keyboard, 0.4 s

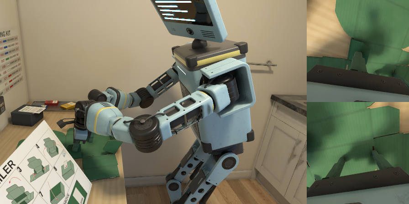R -274 583 974, -17 98 -6, -35 0 94, 84. L -294 558 813, -28 96 6, -30 -15 94, 0. Base. Camera 599, 3 36 93, 100 -9 0

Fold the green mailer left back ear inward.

L> d3 r24 w16 k4 q1 l1 z40
